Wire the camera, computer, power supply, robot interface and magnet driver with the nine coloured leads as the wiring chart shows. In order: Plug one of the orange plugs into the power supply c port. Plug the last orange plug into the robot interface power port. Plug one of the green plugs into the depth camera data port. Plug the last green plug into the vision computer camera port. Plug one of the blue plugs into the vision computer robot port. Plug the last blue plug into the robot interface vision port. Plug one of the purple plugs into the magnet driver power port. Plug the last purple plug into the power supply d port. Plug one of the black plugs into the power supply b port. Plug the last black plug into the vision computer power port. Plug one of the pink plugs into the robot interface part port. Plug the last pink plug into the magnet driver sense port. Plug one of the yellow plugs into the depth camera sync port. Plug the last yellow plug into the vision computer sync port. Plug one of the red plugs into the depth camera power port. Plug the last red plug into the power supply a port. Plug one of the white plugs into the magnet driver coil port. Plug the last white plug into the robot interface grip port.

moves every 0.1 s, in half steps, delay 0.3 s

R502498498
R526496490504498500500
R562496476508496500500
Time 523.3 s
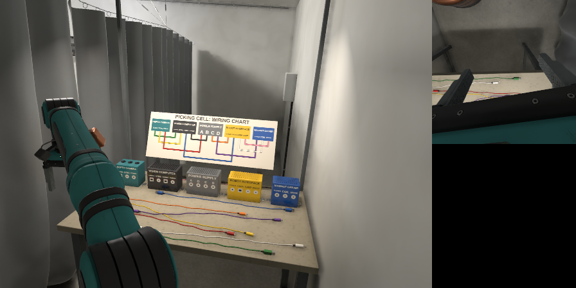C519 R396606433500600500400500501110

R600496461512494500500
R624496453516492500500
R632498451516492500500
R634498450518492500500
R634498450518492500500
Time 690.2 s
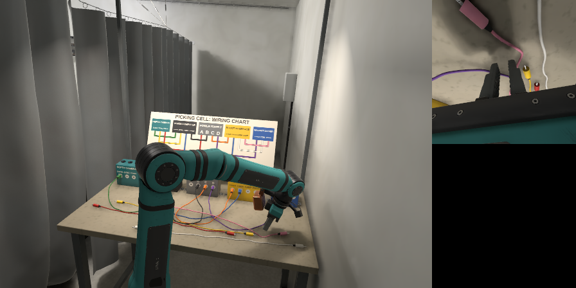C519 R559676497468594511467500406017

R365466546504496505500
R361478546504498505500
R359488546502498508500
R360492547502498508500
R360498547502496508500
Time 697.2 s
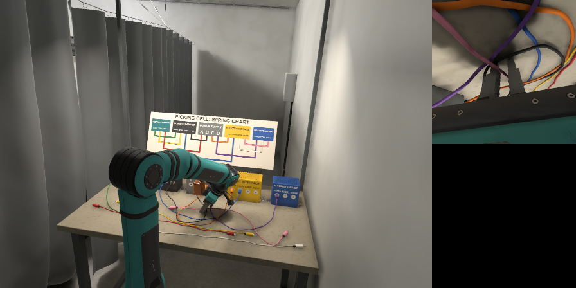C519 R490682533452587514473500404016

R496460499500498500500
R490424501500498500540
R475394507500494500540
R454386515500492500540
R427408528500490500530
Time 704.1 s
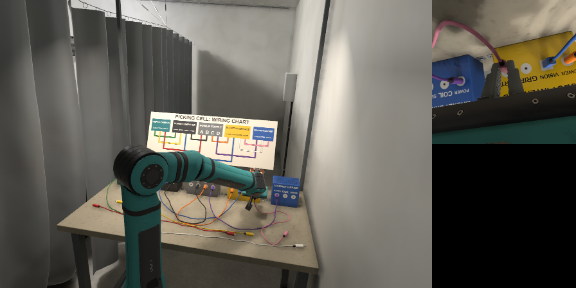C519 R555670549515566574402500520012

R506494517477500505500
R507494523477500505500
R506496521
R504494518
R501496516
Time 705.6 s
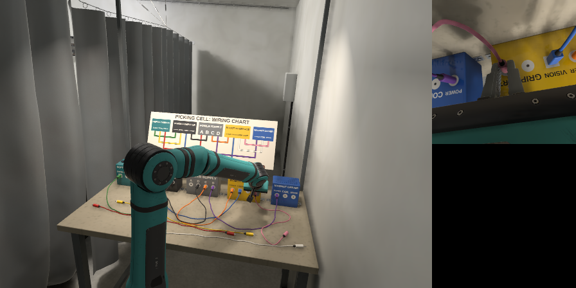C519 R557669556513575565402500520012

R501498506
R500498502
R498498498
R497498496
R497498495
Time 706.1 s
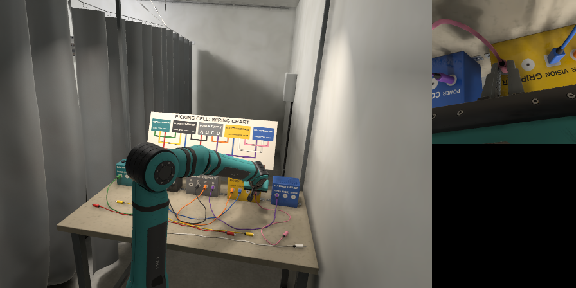C519 R557669557513576564402500520012

hold
hold
R497498496500500500510
hold
hold
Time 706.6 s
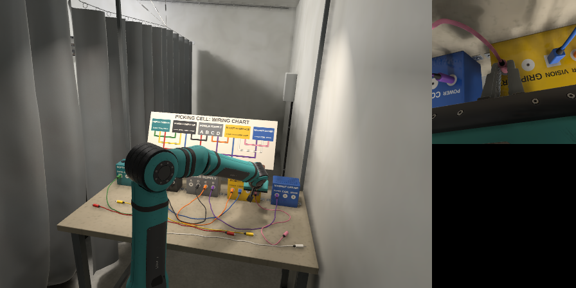C519 R557670557514575565402500520012

hold
R500484490500504500500
R501462475498508500500
R504448460498520498500
R509454451495532497500
R515466445495540497500
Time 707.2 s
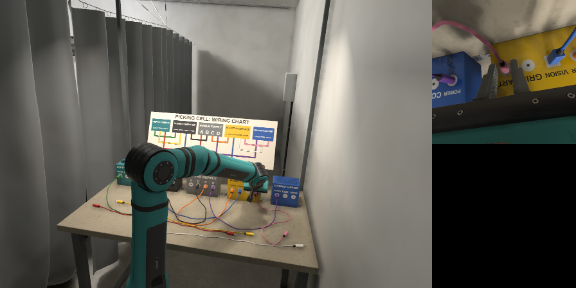C519 R557669556514575565402500521022

R518478442493546498500
R520482439493548498540
R519486439495548498540
R519486438495548498540
R517488437494548499532
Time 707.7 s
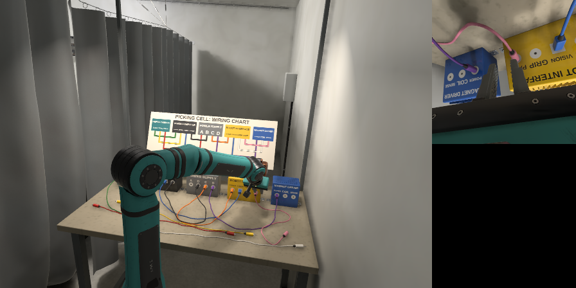C519 R559662547528576558409502541022

R517490435496548501500
R519494435496550501500
R518494435496550501500
R518494435496550502500
R518496435498548503500
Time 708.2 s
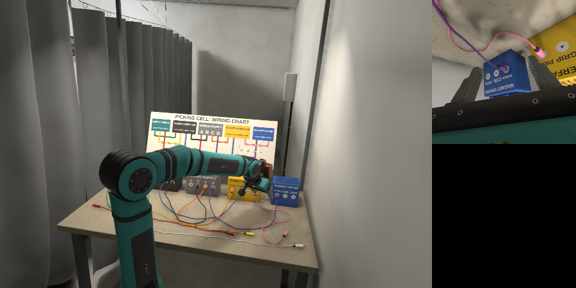C519 R563660534545579543428504569078

R518496435498548503500
R515498435498548503500
R514498436497550505500
R514498434500550506500
R513498435500548506500
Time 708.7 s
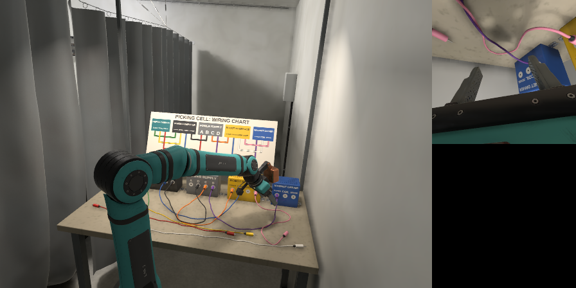C519 R567659521555580524456504590078

R512498435500548506500
R512498435501548506500
R511498437501548508500
R511498436502548508500
R511496438502548508500
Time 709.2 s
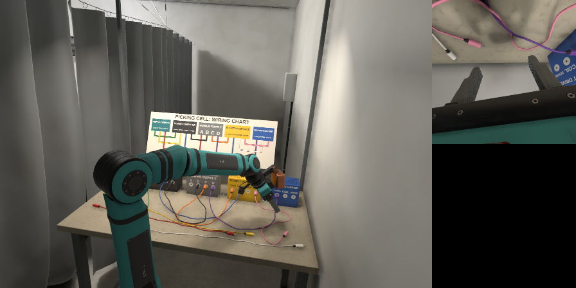C519 R570659508556583505488502599078

R510496439503548508500
R508498448503540506500
R504498466
R501498483501512502500
hold
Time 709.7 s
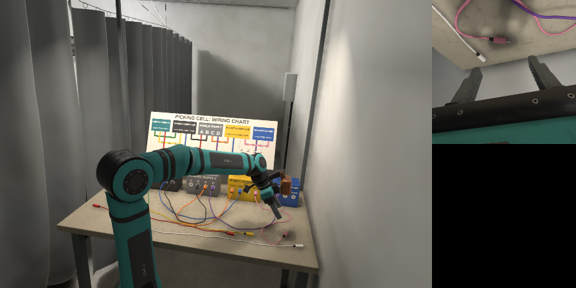C519 R573659496550586488523500597078

hold
hold
R502504499500484500460
R506512500500468500460
R510520499500456500460
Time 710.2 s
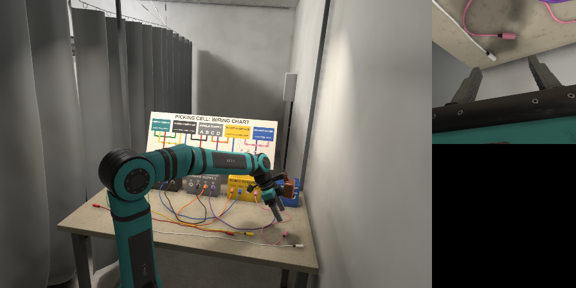C519 R574659492547587483533500594078

R512522499502454499469
R512522500502452498500
R510522499502452498500
R510522499500452498500
R510522498500452500500
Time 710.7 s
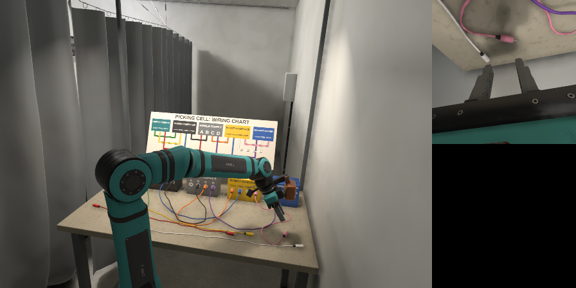C519 R575662492549587493514501599031

R510524499500452500500
R510522499502452500500
R508522500502452498500
R506522500502452499500
R506524500500452500500
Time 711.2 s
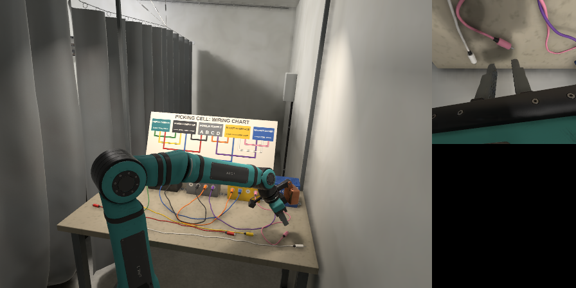C519 R578668492549587510479501598025

R506524501500452500500
R504524502500452500500
R502524501501452498500
R500526503501454498500
R500530503500458500500
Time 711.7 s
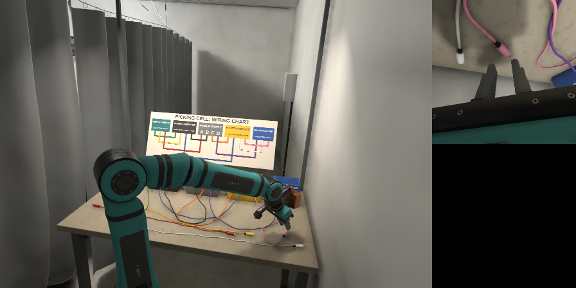C519 R580673492542587526447500585025

R502534504500470500500
R501536501
R500526500
R500514500
hold
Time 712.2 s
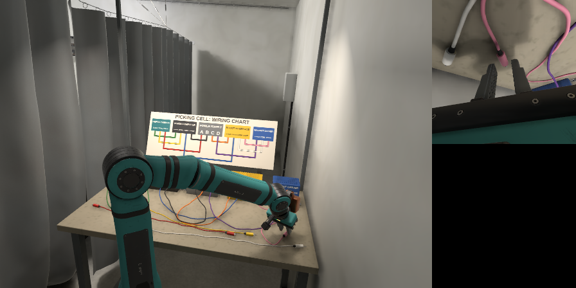C519 R580679493533587538424500565025

R499498498500500500474
hold
hold
hold
hold
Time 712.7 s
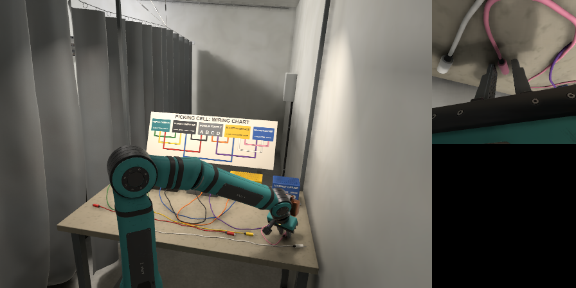C519 R581683494532587539422500563024

hold
R498472501500496500500
R499446506500492500500
R509418521500486500500
R518408539500478500500
R531412564501474502500
R541426583501472502500
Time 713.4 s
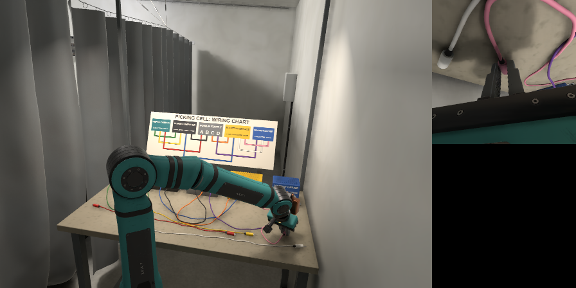C519 R581680494531587539421500561012

R548450597501470502500
R553472606500470500500
R554496610502470499500
R552510610502470499500
R547524611502470499500
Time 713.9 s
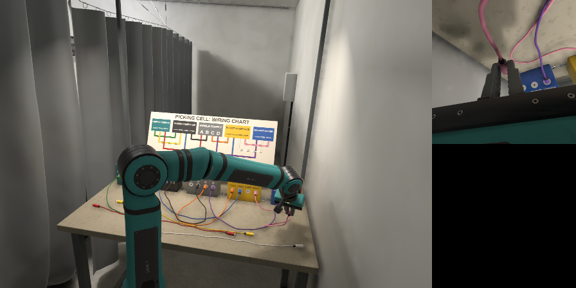C519 R587664507523587543412500547012

R539530605502472499500
R528530592502478499500
R518524572502484499500
R509514545
hold
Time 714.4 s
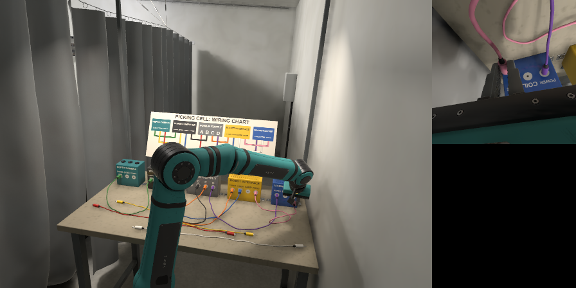C519 R598666530513587547404500527012

hold
hold
hold
R500496508
R502496518
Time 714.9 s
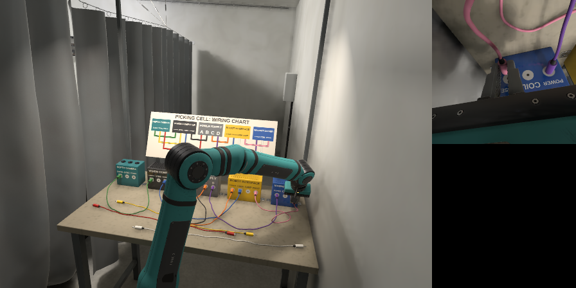C519 R601670540510587549402500520012

R505496524
R504496522
R502496520
R502496518500500500500
R502498518
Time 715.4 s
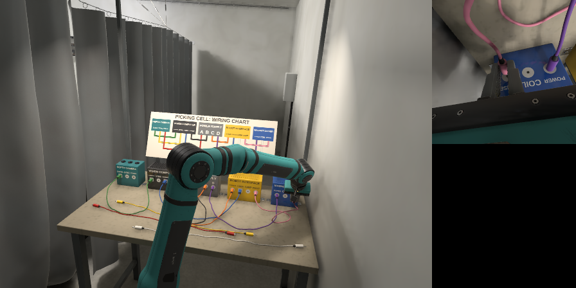C519 R601670543510587548402500520012

R502498520
R502498522
R502498520
R504498518
hold
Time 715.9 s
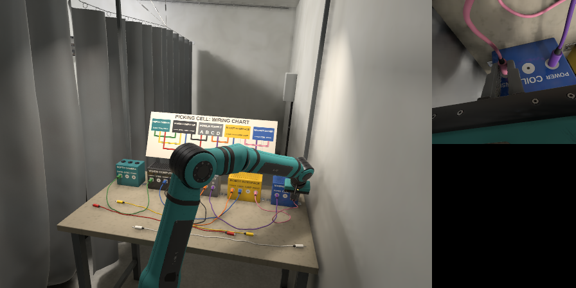C519 R602670546510587548402500520012

R501498506
R500498500
R499498496
R497498495
hold
hold
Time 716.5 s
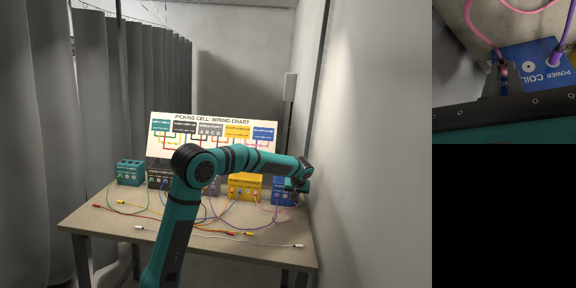C519 R602670547509588547402500520012

R497498496500500500510
hold
hold
hold
R495492495
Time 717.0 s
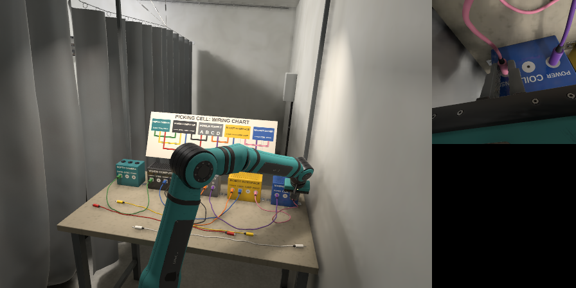C519 R602670547510587548402500520022

R478468490500496500500
R454442483500492500538
R415436485500482500500
R384450489500476500500
R364470496500470500500
R355484500500468502500
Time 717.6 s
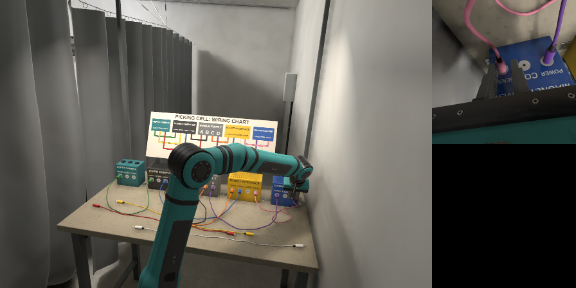C519 R600666546509587548402500518026

R352492502500468502500
R350496504500466502500
R350496503500466502500
R350496502500466500500
R349496502500468500500
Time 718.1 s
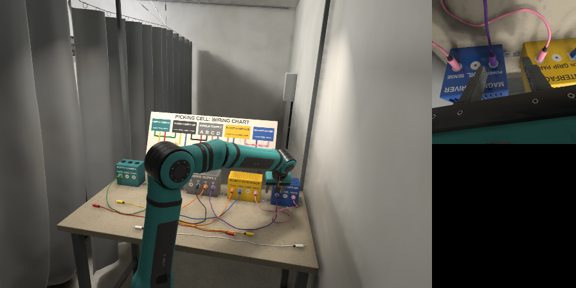C519 R573660545500587549400500499060

R348496503500468502500
R349498502502468502500
R351498503501466502500
R349498502501466502500
R349496501499466502500
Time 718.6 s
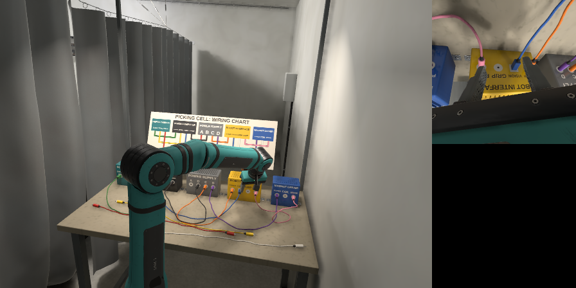C519 R542660546489587548403501476060

R350496502499466502500
R350498502500466500500
R351498502502468501500
R349498501502468501500
R351498502501468503500
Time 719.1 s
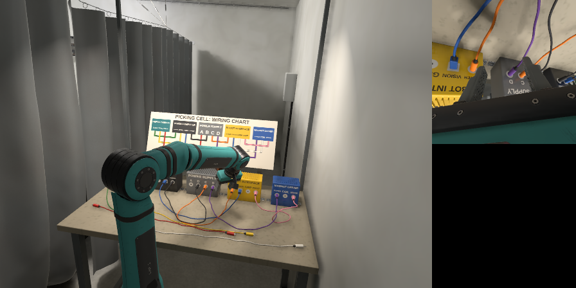C519 R512659547477587544411500454060

R350496502500466503500
R352498502500466503500
R351498502502466501500
R351496500501466501500
R350496500500468503500
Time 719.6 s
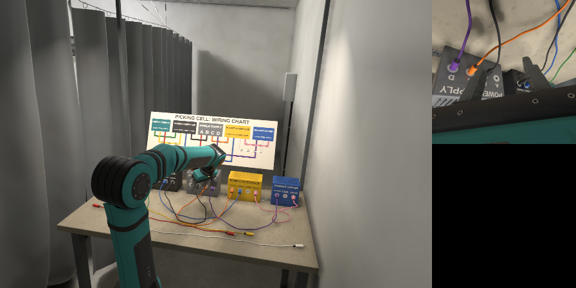C519 R481660547468587538424500435060

R351498500500468503500
R352500501500468503500
R352502501501466502500
R352504502501466502500
R354510501501466502500
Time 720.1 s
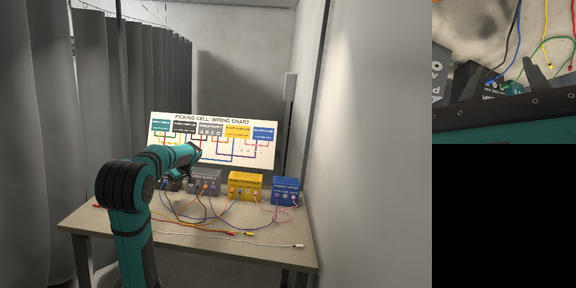C519 R451659548460587529441500419060

R355516500501468502500
R356526499499468503500
R359536500499468503500
R372542500499470503500
R393542500501474502500
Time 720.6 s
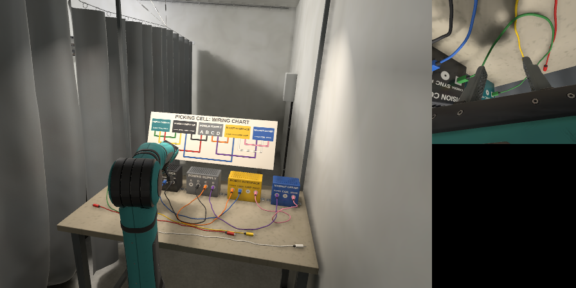C519 R421661548454587519462500408060

R429530498501482502500
R463516498
hold
hold
hold
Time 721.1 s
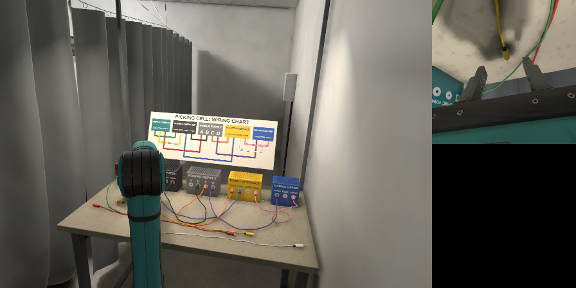C519 R396669548451587510480500402060

hold
hold
hold
R504498499
hold
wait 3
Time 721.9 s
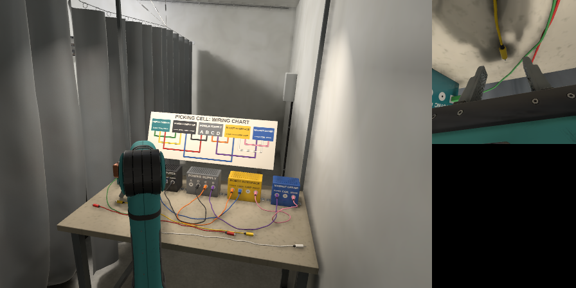C519 R395670548451587509482500402060

R486522501500504500466
R474544501500508500500
R466558502502508500500
R470554502502508500500
R476544503
R482532502
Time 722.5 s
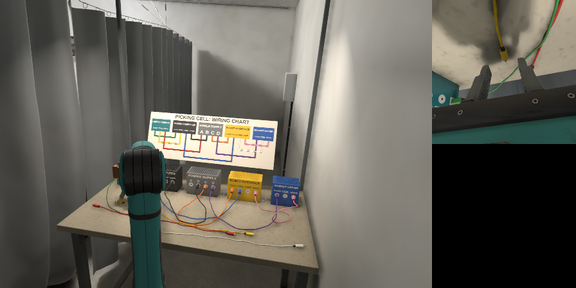C519 R393673549451587510480500402035

R490520500
hold
hold
R501498498500500500474
hold
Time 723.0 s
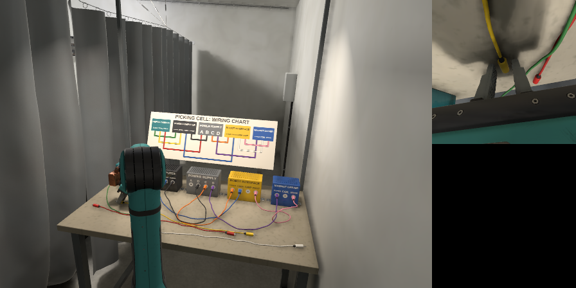C519 R388682550452587512477500403026

hold
hold
hold
hold
R500478500500508500500
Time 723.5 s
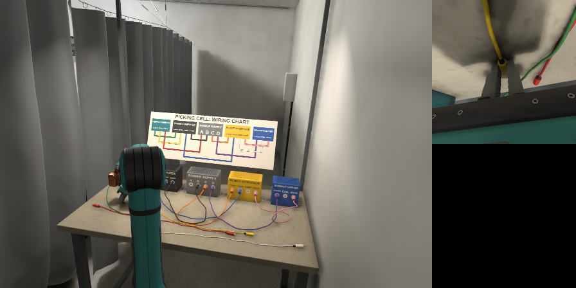C519 R388683549452587512477500403012

R500460502500516500500
R500446506500528500500
R498444509500538500500
R498446513501544502500
R496448517503546501500
R495452522503548501500
R491454525502548499500
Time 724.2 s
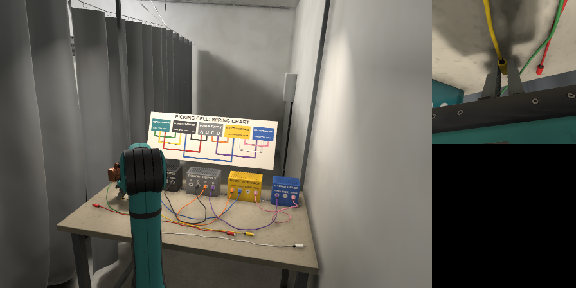C519 R388676550454587518464500407012

R488458529500548500500
R487462532500548500500
R484468537501548502500
R484474541503548500500
R481482542503548500500
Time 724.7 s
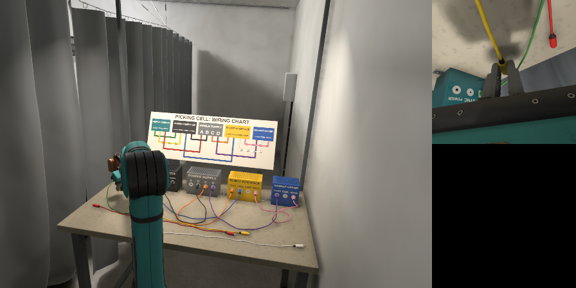C519 R387667555462587532435500424012

R482490544502548501500
R480498544500548500500
R483506543500548500500
R482508542500548500500
R486514542502550501500
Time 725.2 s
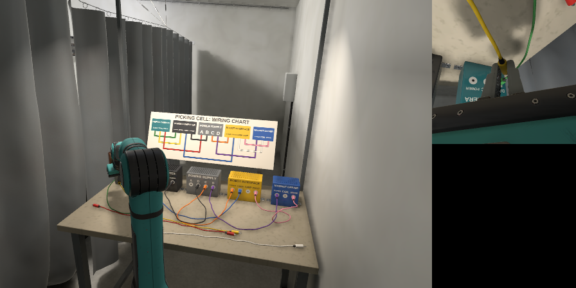C519 R383662564475587544413500451012

R491516541502550501500
R496518542502548500500
R503516543500548500500
R508516545500546500500
R511516546500542500500
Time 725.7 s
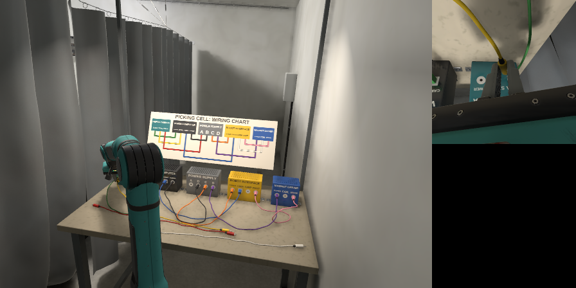C519 R380665573492587549401500484012

R514516543500534498500
R511508531502522500500
R506504515502512500500
hold
hold
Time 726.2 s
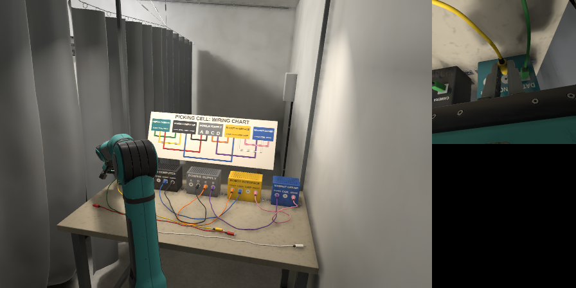C519 R381669583507587549401500515012

hold
hold
R506496509498500500500
R508496519
R509498525
R509498523
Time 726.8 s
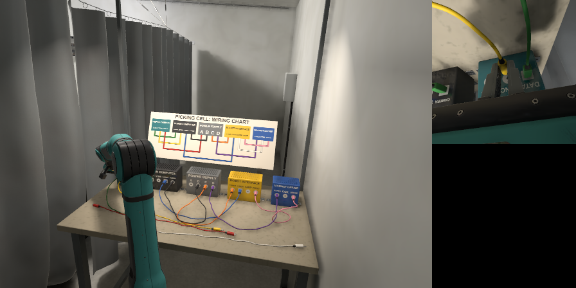C519 R381670585510586549402500520012

R508496519
R508496517
R506496519
R506498521
R507498523
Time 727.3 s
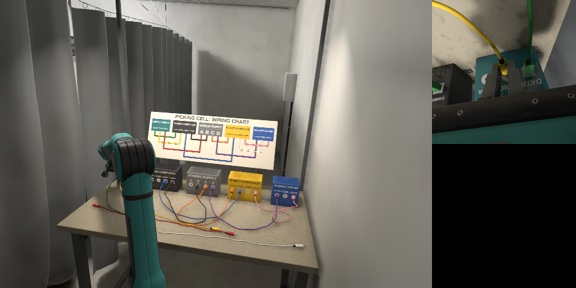C519 R382670589510587548402500520012

R506498519
R506498517
R504498509502500500500
R503498505
R502498502
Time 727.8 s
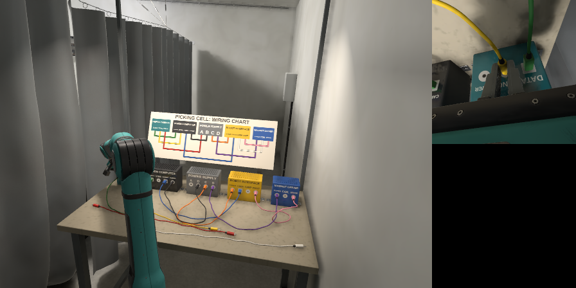C519 R383670592510587548402500520012

R502498498
R501498496
hold
hold
R503498495500500500510
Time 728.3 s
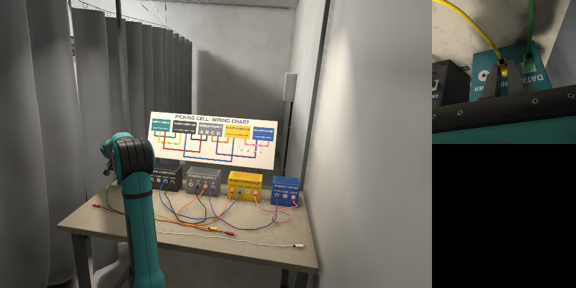C519 R383670592510587548402500520012

hold
hold
R502496498
R503492495500502500500
R512468481500506500500
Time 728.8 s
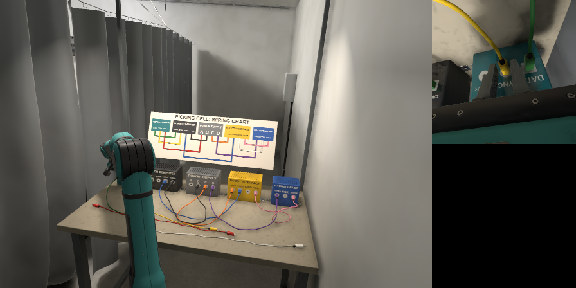C519 R383670592510587548402500520022

R530444459500512500540
R560440436500524500540
R587452422500534500540
R605472414499542498526
R615484412499544498500
R619492410499544498500
